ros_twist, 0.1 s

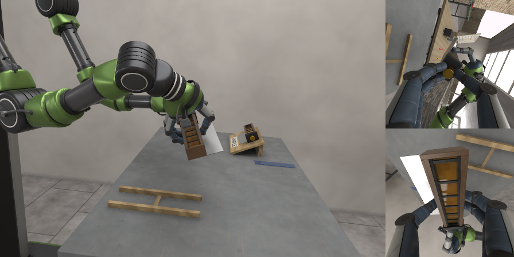R 696 -251 210, 17 56 -81, -93 -17 -31, 38, tips 0 -26 145, 12 29 146, -12 29 146. L 670 -151 233, 25 -93 -26, 23 -20 95, 11, tips 0 14 144, 12 -14 146, -12 -15 146. Base. Camera 753 -922 408, -8 96 -27, 99 10 7

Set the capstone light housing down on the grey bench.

right_twist: {linear: {x: 0.002, y: 0.005, z: -0.001}, angular: {x: -0.09, y: 0.30, z: 0.07}}
right_gripper: {position: 0.023}
right_thumb: {thumb_x: 0.000, thumb_y: 0.000, thumb_z: 0.000}
right_index: {index_x: 0.000, index_y: 0.000, index_z: 0.000}
right_middle: {middle_x: 0.000, middle_y: 0.000, middle_z: 0.000}
left_twist: {linear: {x: -0.007, y: -0.006, z: 0.000}, angular: {x: 0.54, y: -2.01, z: -0.54}}
left_gripper: {position: 0.000}
left_thumb: {thumb_x: 0.000, thumb_y: -0.019, thumb_z: -0.010}
left_index: {index_x: 0.000, index_y: 0.015, index_z: -0.005}
left_middle: {middle_x: 0.000, middle_y: 0.015, middle_z: -0.005}
cmd_vel: {linear: {x: 0.000, y: 0.000}, angular: {z: 0.00}}
